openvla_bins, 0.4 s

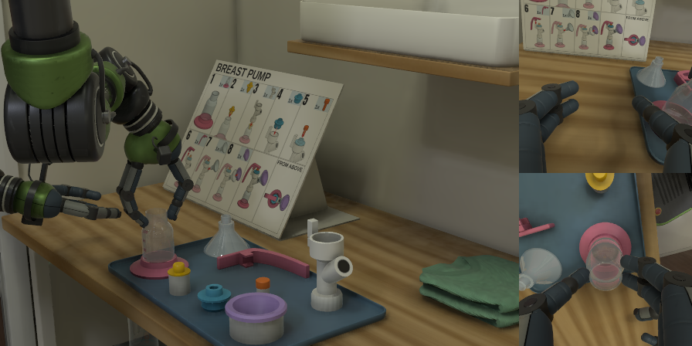R -166 65 1391, 2 96 27, -90 13 -41, 34, tips 0 -26 145, 12 25 147, -12 25 147. L -271 58 1477, 78 13 61, 58 21 -79, 61, tips 0 40 146, 12 -38 147, -12 -38 147. Base. Camera 1334, -2 -96 -27

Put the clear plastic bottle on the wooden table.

128 128 128 128 128 128 27 128 133 127 128 124 128 128 124 128 128 128 128 128 128 128 125 128 128 128 128 128 128 128 128 128 128 128 128
